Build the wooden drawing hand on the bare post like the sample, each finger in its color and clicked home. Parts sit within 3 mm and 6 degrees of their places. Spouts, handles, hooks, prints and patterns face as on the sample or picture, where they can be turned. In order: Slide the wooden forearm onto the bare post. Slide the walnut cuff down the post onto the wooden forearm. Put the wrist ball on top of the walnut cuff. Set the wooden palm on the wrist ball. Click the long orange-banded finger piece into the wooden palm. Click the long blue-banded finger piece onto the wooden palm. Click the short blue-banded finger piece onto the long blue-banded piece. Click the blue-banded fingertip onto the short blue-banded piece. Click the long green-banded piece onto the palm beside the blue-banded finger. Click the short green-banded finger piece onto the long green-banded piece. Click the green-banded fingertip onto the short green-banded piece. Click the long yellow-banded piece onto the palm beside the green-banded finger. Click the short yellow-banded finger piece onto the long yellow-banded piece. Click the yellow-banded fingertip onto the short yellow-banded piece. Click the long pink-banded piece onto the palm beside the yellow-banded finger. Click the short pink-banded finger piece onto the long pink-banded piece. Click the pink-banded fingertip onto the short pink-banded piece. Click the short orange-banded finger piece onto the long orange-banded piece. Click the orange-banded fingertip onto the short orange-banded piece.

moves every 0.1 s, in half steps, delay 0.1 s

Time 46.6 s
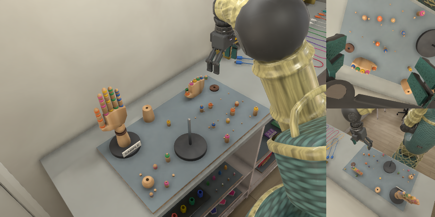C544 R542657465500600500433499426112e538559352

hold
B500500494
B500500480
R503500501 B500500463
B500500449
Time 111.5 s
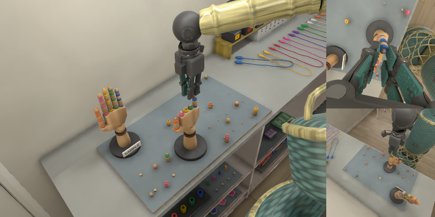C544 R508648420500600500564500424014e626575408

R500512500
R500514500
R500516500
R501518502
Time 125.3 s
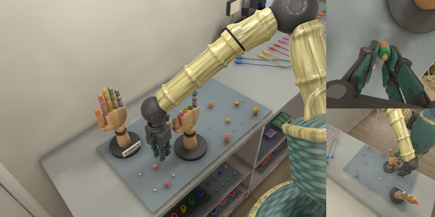C544 R475703404500600500575500434018e578584417

R487408545500506500500e529492499
R495408543500506500500e534488494
R509408539500508500500e540484490
R521406532502508499500e547480488
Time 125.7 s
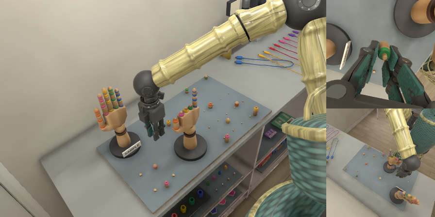C544 R473683414500600499572500431018e586581416

R538408524502506499500e556478485
R550414517500506500500
R565424507499506498500
R576434498499506498500
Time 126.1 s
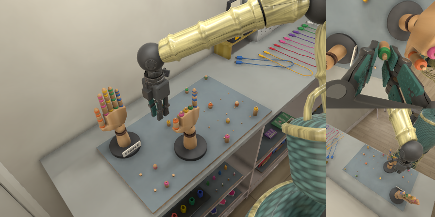C544 R482664419499600500568500427018e601576412

R580448489500506500500
R578462486502506499500
R560482487501504497500e559498490
R538496489
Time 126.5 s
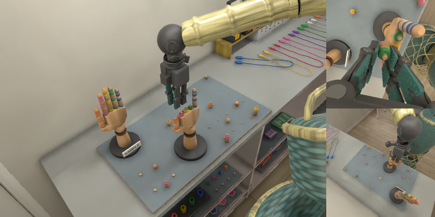C544 R499653417499600501565501424018e618574408

R516504495499502498500
hold
R499500498
hold
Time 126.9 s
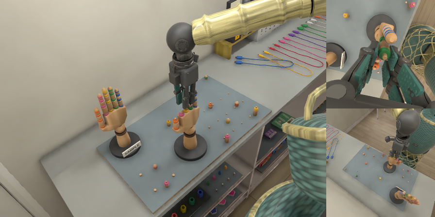C544 R503654416500600500564500423018e620574408

R500502500
R503504501
R504508502
R504512502
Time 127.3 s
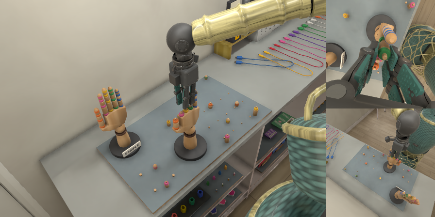C544 R503654416500600500564500423018e620574408

R503514501
R499514498
R499512498
R500514500
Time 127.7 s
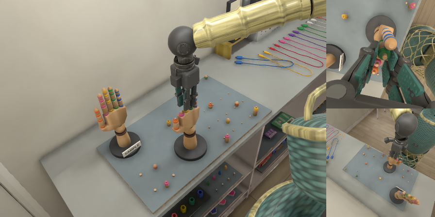C544 R503657416500600500564500423018e620575409

R500518500
R499522498
R499528498
R498528501
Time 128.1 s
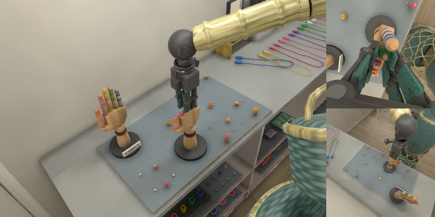C544 R504659416500600501564501423018e619574408

hold
hold
R501514502
R501502502497500502518
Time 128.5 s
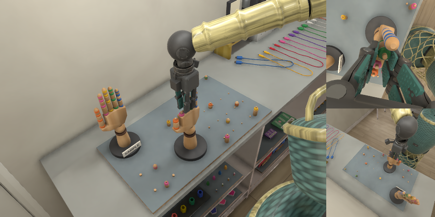C544 R503659416501600501564501423018e619574408

R500500500
hold
hold
R500498500
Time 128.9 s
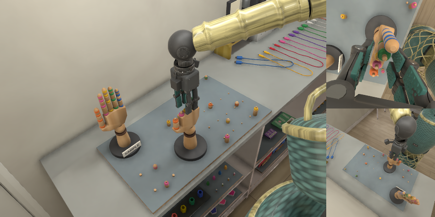C544 R503659416500600500564500423037e620575409

hold
hold
hold
R499480498
R496458500e504496495
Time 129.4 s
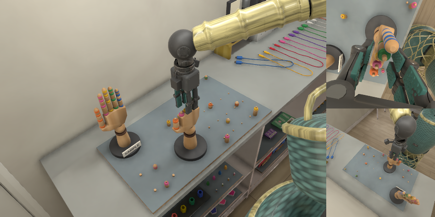C544 R504659416500600500564500423037e620574408

R484438505500502500500e493492492
R473430517500506500500e479488489
R468436543499508498500e469494495
R470452570499508498492e467504508
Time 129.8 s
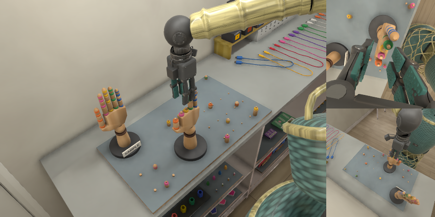C544 R500645419500600500562500422036e617573407

R480484591500508500500e471514522
R490514599500508500500e479522531
R497534600502508499500e484526535
R500546596503508501500
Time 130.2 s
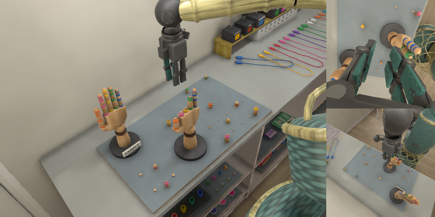C544 R496643438500600499557499418028e611577413

R505554593503510501500
R509560588500510500500
R508564586500508500500
R508566584503508501500e490538538
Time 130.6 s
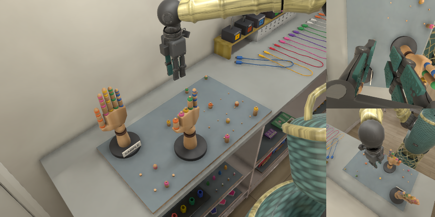C544 R497654458500600499552499414028e608584421

R511568580503508501500
R511568580503508501500
R512572577502508499500
R510574575502508499500
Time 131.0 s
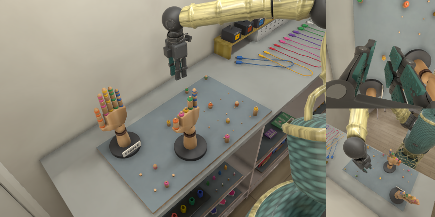C544 R499669476500600500546500411028e605592428

R513576572500508500500e489544537
R512578570501508502500e489546537
R513582567503510501500e487546533
R511582561502510499500
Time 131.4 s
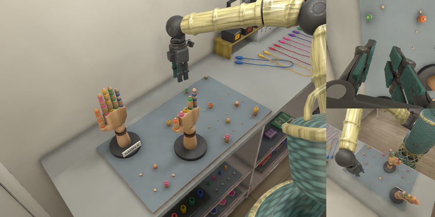C544 R501685491500600499541499409028e602602436

R509582553501508502500
R508578544503506501500
R507564526502504499500
R502542511500504500500
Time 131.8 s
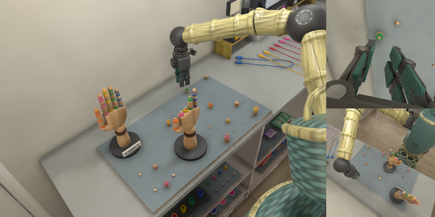C544 R503703502500600500535499406028e599610441

R501518502
hold
hold
hold
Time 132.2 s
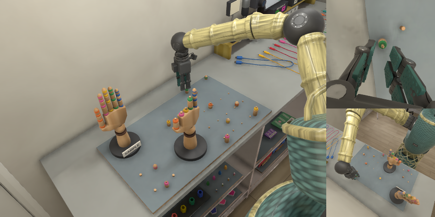C544 R503707503500600499534499406028e598611442

R497516499e500510507
R495532499e496516509
R495540499e494516509
R496532498502500499472e494512506
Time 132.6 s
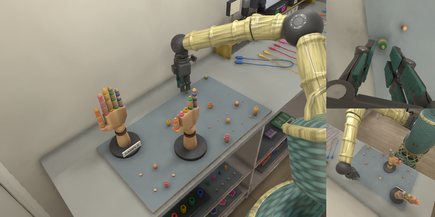C544 R503711503500600499534499406028e598614443

R501516497e499506503
Re501502502
R500500500
hold
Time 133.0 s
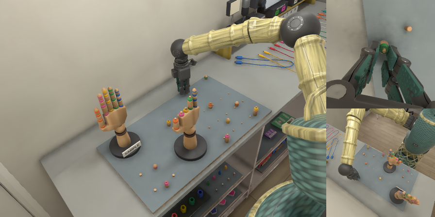C544 R503714503500600500534500406016e597614444

hold
R499482498
R498462497
R497438488500496500500
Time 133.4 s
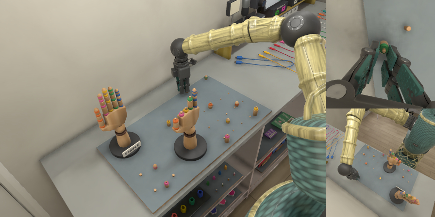C544 R503711503500600500534500406016e598613443

R496422474500492500500
R492414456500492500500
R487414440500492500500e520456471
R485418429500492500500
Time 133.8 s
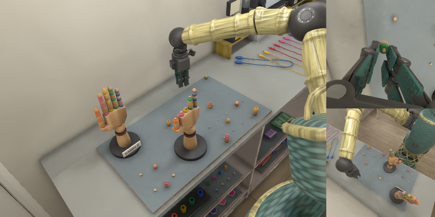C544 R501693494500600501540501408016e601603437

R488426426497490499500
R487428421497490499500
R487432417499492498500
R488434414500492500500
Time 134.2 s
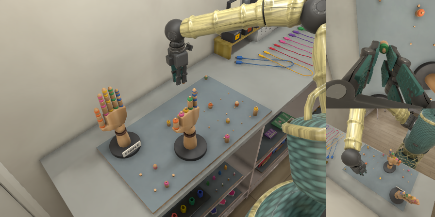C544 R498678477500600501546500411016e605593429

R488436414498490501500e516466469
R488438414497490499500e516470472
R489442413497490499500e512468469
R490442410500492500500e512466465
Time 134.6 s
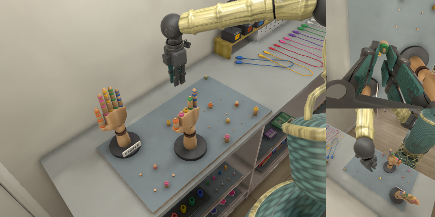C544 R496664458500600500552500415016e608585422

R492442409500492500500
R494444408497490499500
R495446407497490499500
R501448406497492499500
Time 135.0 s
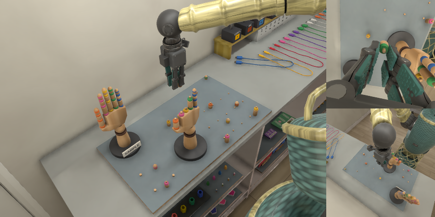C544 R495652438500600500558500418016e611578414

R507450407500492500500e522474466
R517456412500490500500
R525464422497492499500
R531478446497494499500
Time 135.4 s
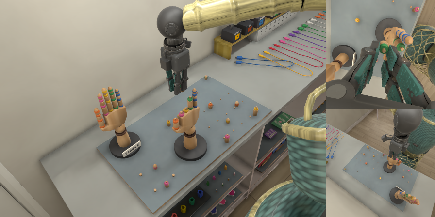C544 R499643419500600501563501422016e617572406

R530492472
R518500491
hold
R500500500
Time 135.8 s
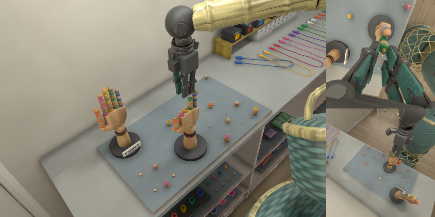C544 R503642416500600500564500423016e621572405

R500500500500498500500
R500500500
hold
hold
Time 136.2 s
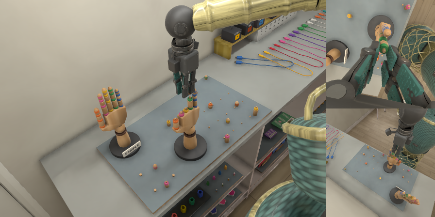C544 R503642416500600500565500424016e621572405

R500504500
R502508503
R501512502
R500512500
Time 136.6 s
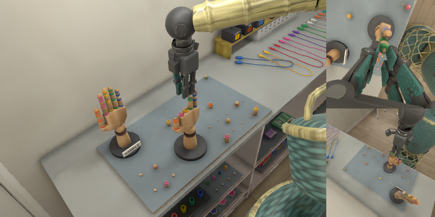C544 R503644416500600500565500424016e622572405

R499514498
R500514500
R500516500
R500518500
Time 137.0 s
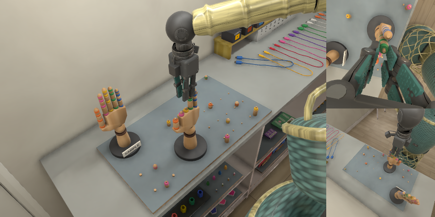C544 R503647416500600500565500424016e621573406

R499518498e499508510
R499522498
hold
R500522500
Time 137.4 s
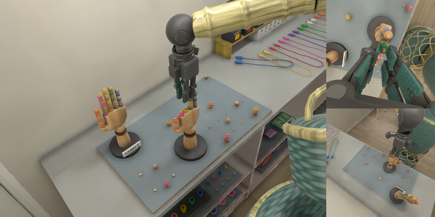C544 R503647416500600501565501424016e621573406

hold
hold
R498510501
R498502501496500500520
R500500500
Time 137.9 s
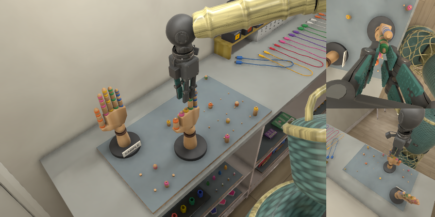C544 R503647416500600501565500424016e621573406

R500498500
hold
hold
hold
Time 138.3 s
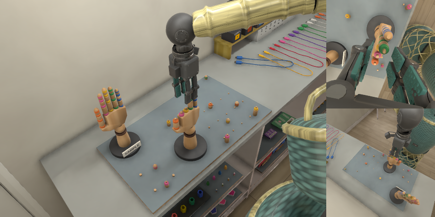C544 R503647416500600500565500424036e621574407

R499480498
R499460503
R506448525
R514450550
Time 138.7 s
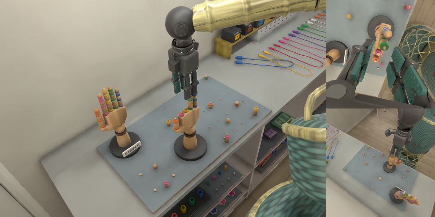C544 R504640418500600500565500424036e622573405

R520476576
R525504595e515528533
R525526604e515534540
R525536604e512534539
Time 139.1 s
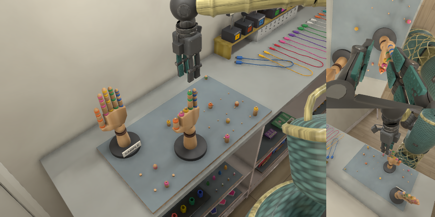C544 R509639437500600499565499424036e625578411

R526542597e510534536
R524546593e507534535
R524550593e506536536
R525552595e505536535
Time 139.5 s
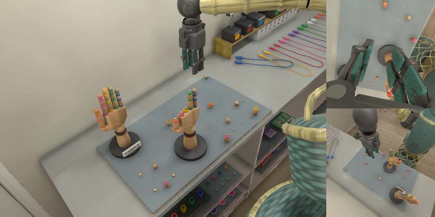C544 R514648458500600499565499424036e627586420

R523554592e502536534
R522556590e500536535
R522558590e499536533
R523560589e496538533
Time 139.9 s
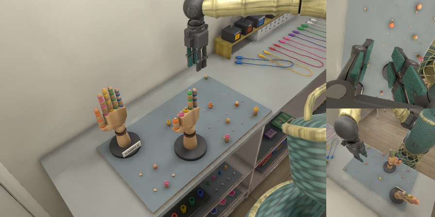C544 R519660479500600499565499424036e626594428

R522562587e494538532
R521564585e492540533
R520564584503502501500e491540531
R520568584e489542532
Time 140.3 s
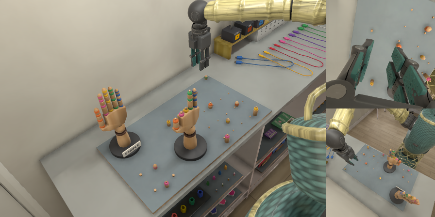C544 R524674498500600499564499423036e624603435

R518570580e486544532
R519572577e484544531
R519576575e481546530
R516578570e481548530
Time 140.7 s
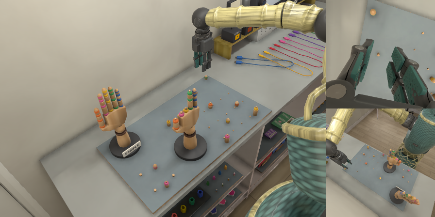C544 R528690515500600499564499423036e621613442

R514582562e481548530
R509580550e483546526
R505564532
R501544513
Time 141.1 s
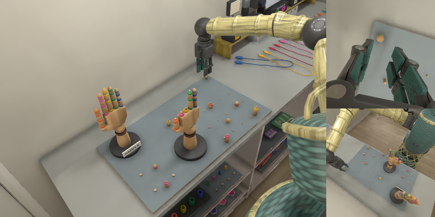C544 R531707526500600499564499423036e617623448

R499520503
hold
hold
hold
hold
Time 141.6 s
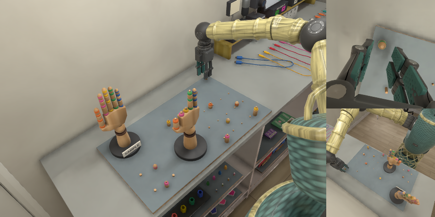C544 R531709527500600500564500423036e617624448

hold
R499498498
hold
R497498499
hold
R499498498
R499500498
R499514498
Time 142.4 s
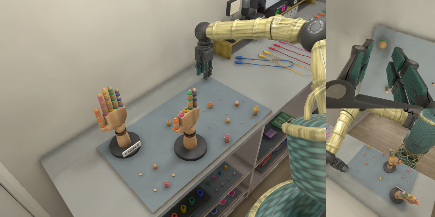C544 R531709527500600500564500423036e617624448

R496528498
R496532498
R497526499500498500464
R499514498
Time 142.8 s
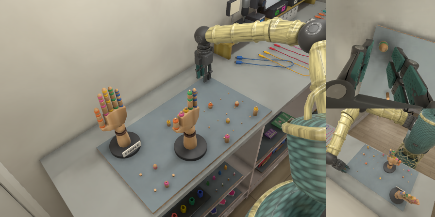C544 R530716527500600500564500423033e616626449

hold
hold
hold
R500482500
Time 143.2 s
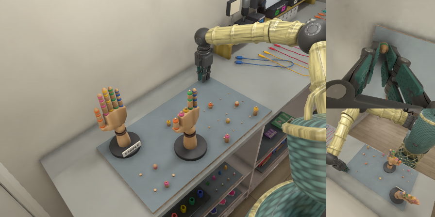C544 R530716527500600500565500424015e616626449

R499460498
R494436487e509476488
R492420472e513466483
R488414453e516454476
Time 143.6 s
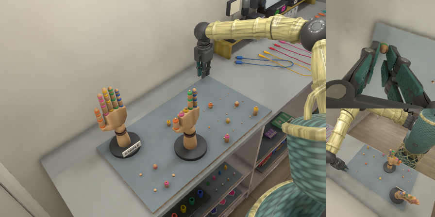C544 R530704524500600500565500424015e618621446

R484414439e517450471
R481418430e519452470
R480424424e519454470
R480428421e516454469
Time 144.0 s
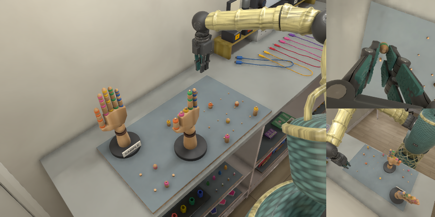C544 R526687509500600501565501424015e622610440

R478430417e514456468
R477432416e514458468
R476434414e511458468
R478438413e508460467
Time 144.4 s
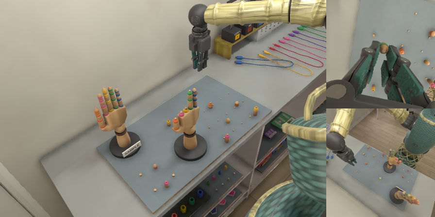C544 R522672491500600501565501424015e625600433

R477440411e506462468
R477440411e505462469
R476442410e504462467
R475444408e501464467
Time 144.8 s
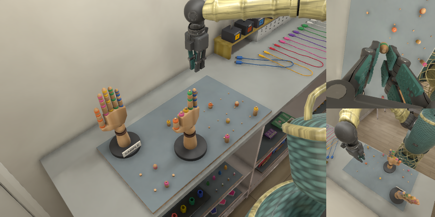C544 R517659472500600501565501424015e627591425

R476446407e498464466
R476448407e495464465
R476448407e495466465
R474450406e493466465
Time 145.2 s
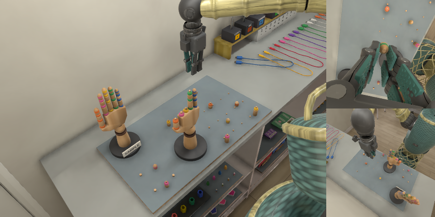C544 R512648452500600501565501424015e627584417

R473452404e490466464
R473456402e488466465
R473458402e487468463
R474466403e486470464
